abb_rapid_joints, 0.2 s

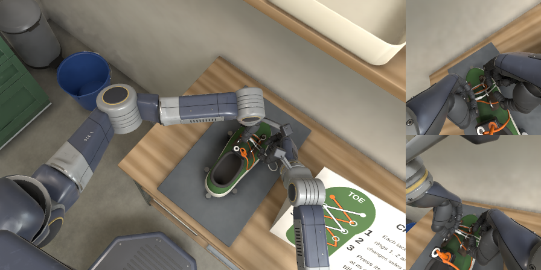R joints 39 61 -79 83 64 -48 50, 590 -44 119, -8 62 -78, 100 4 -7, 4, tips 17 33 106, 18 61 108, 7 44 74, -10 41 66, -21 40 59. L joints 8 77 -74 59 60 -85 55, 586 8 119, -36 -9 -93, -93 -9 37, 0, tips 17 -38 107, 19 -53 108, 6 -45 64, -10 -43 56, -22 -41 51. Torso joints 565. Base. Camera 197 -62 1011, 32 18 -93, 62 -78 6
T_ROB_R: MoveAbsJ [39.1,61.3,-78.9,83.0,64.5,-47.9,50.4], vmax, fine, tool0;
T_ROB_R: g_MoveTo 4.3;
T_ROB_R: Set_thumb [17.2,33.0,106.4];
T_ROB_R: Set_index [18.1,61.1,108.0];
T_ROB_R: Set_middle [6.6,43.6,74.1];
T_ROB_R: Set_ring [-10.0,40.8,66.3];
T_ROB_R: Set_little [-21.1,39.5,59.1];
T_ROB_L: MoveAbsJ [7.6,77.0,-74.0,58.8,59.6,-85.0,55.3], vmax, fine, tool0;
T_ROB_L: g_MoveTo 0.0;
T_ROB_L: Set_thumb [17.3,-38.1,106.6];
T_ROB_L: Set_index [18.8,-53.4,108.4];
T_ROB_L: Set_middle [6.4,-45.2,63.6];
T_ROB_L: Set_ring [-10.0,-43.0,56.2];
T_ROB_L: Set_little [-22.1,-41.3,51.2];
Set_torso [565.3];
Set_base [0.0,0.0,0.0];

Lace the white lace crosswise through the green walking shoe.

T_ROB_R: MoveAbsJ [38.0,61.5,-77.5,80.8,69.0,-48.8,48.0], vmax, fine, tool0;
T_ROB_R: g_MoveTo 4.2;
T_ROB_R: Set_thumb [17.2,33.1,106.4];
T_ROB_R: Set_index [18.1,61.0,107.9];
T_ROB_R: Set_middle [6.5,43.2,73.6];
T_ROB_R: Set_ring [-10.0,40.7,66.3];
T_ROB_R: Set_little [-20.8,39.5,59.1];
T_ROB_L: MoveAbsJ [12.0,75.5,-72.9,64.1,59.0,-82.8,55.9], vmax, fine, tool0;
T_ROB_L: g_MoveTo 0.5;
T_ROB_L: Set_thumb [18.3,-41.1,104.6];
T_ROB_L: Set_index [19.8,-49.9,105.9];
T_ROB_L: Set_middle [6.4,-44.2,65.0];
T_ROB_L: Set_ring [-10.0,-42.5,57.7];
T_ROB_L: Set_little [-21.1,-41.3,52.7];
Set_base [0.0,-0.1,0.0];
